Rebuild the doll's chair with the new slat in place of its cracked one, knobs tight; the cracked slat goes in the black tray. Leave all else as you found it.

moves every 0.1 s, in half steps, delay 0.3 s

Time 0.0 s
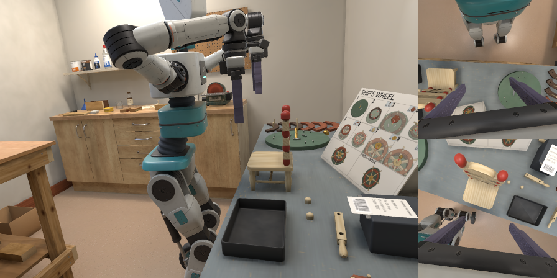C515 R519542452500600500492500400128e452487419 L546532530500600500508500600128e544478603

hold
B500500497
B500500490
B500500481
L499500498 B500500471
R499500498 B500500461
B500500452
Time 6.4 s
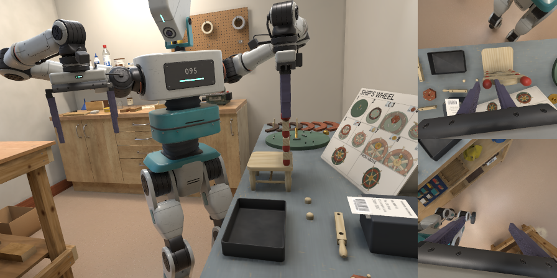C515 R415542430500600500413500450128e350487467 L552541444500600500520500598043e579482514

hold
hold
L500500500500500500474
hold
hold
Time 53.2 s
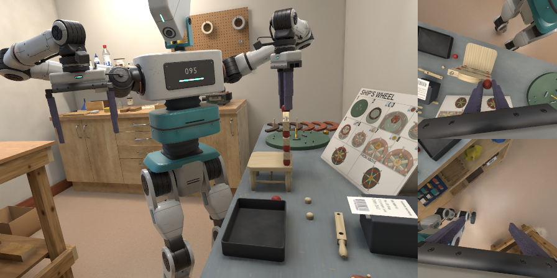C515 R415542430500600500413500450128e350487467 L559541471500600500473500596026e592481539

L500500500500386500500e493480504
L500500500500386500500
L500500500500386500500
L500500500500386500500e490480503
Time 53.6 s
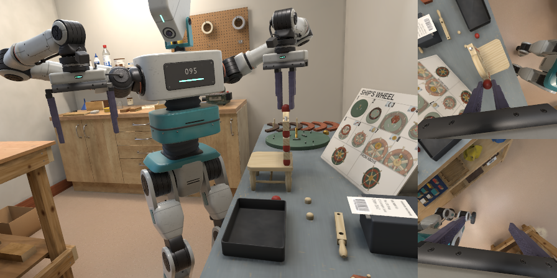C515 R415542430500600500413500450128e350487467 L559541471500600500409500542026e591478540

L500500500500386500500
L500500500500386500500
L500500500500386500500e488476504
L500500500500386500500
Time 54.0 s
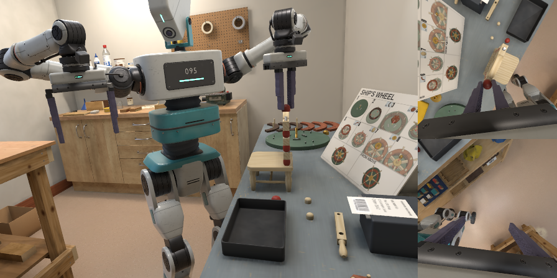C515 R415542430500600500413500450128e350487467 L559541471500600500409500458026e589474540

L500500500500386500500
L500500500500386500500e486476503
L500500500500386500500
L500500500500386500500
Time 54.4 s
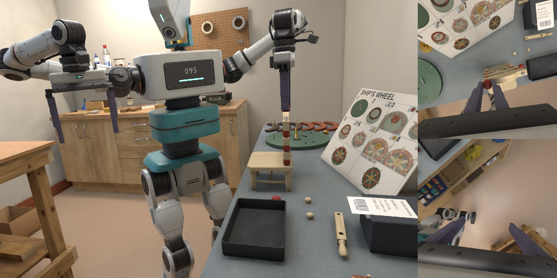C515 R415542430500600500413500450128e350487467 L559541471500600500473500404026e587469541

L500500500500394500510
L500500500500434500500e485482501
L500500500500476500500
hold
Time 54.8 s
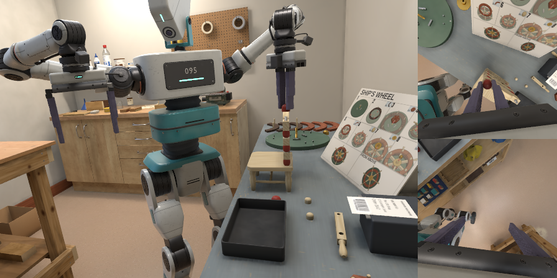C515 R415542430500600500413500450128e350487467 L559541471500600500556500417026e584464542

hold
hold
L500500500500550500500
L500500500500596500500
L502502499500612500500
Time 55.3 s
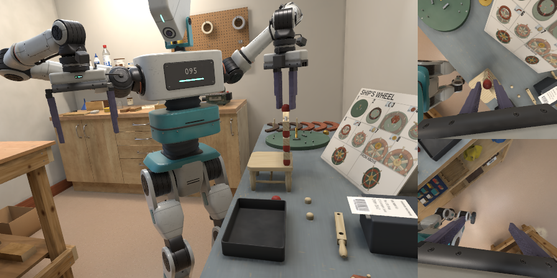C515 R415542430500600500413500450128e350487467 L559541471500600500571500430036e582461542

L502502499500614500500e514522497
L500500500500614500500
L500500500500614500500
L500500500500614500500
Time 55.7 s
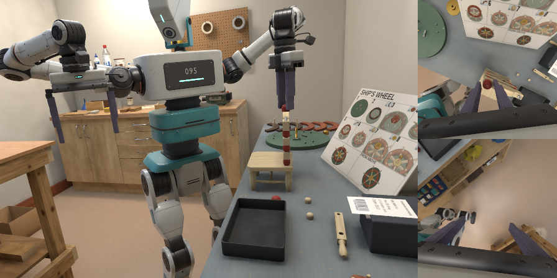C515 R415542430500600500413500450128e350487467 L559541471500600500521500402036e585466542

L500500500500614500500e510518497
L500500500500614500500
L500500500500614500500
L500500500500614500500
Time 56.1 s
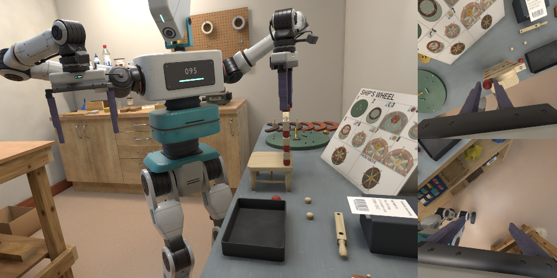C515 R415542430500600500413500450128e350487467 L559541471500600500439500421036e588471541

L500500500500614500500e507516496
L500502500500614500500
L499500498500614500500
L500502500501612502500e504514496
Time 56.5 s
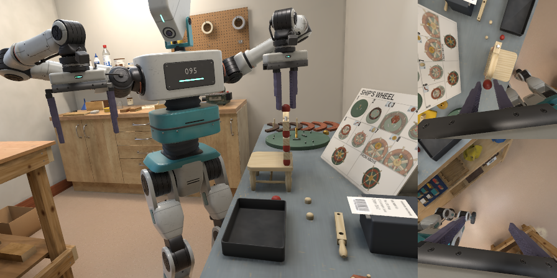C515 R415542430500600500413500450128e350487467 L559541471500600500400500495036e590476540

L500500500501612502500
L500500500500614500500
L500500500500614500500
L500500500500614500500e503510496
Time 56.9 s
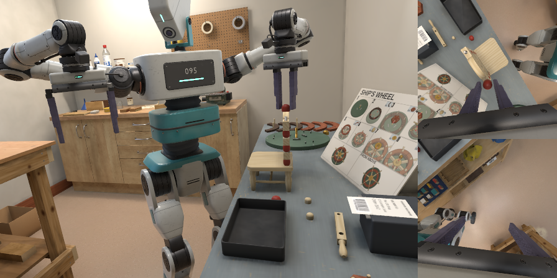C515 R415542430500600500413500450128e350487467 L559541471500600500431500572036e591479539

L500500500500614500500
L500500500500614500500
L500502500500614500500
L500500500500614500500e503510496
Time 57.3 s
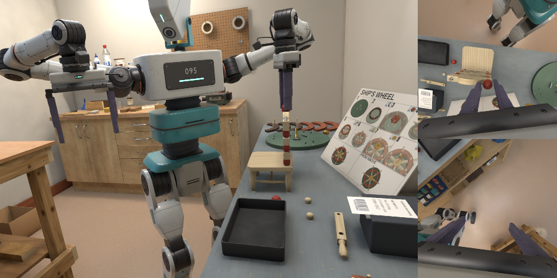C515 R415542430500600500413500450128e350487467 L559541471500600500499500600036e592483538

L500500500500614500500
L500500500500614500500
L500502500500606500464e501510497
L500500500500566500500
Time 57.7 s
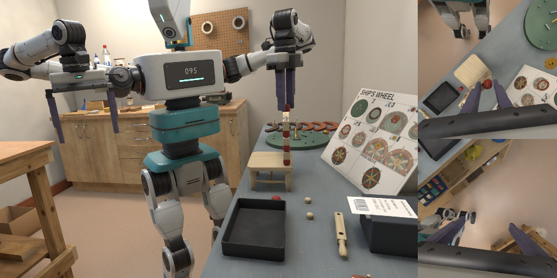C515 R415542430500600500413500450128e350487467 L559541471500600500582500557036e593486537

hold
hold
L500502500500500500500
hold
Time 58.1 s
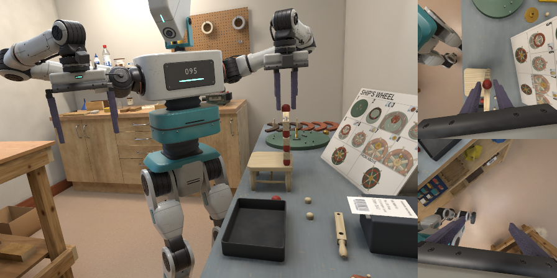C515 R415542430500600500413500450128e350487467 L559541471500600500599500489036e594488537

hold
hold
L500502500500452500500
L500500500500404500500
L500500500500386500500
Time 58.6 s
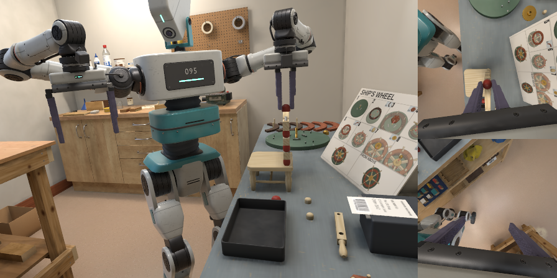C515 R415542430500600500413500450128e350487467 L559541471500600500599500487026e594488537

L500500500500386500500e496482504
L500500500500386500500
L499500498500386500500
L499500498500386500500e496486502
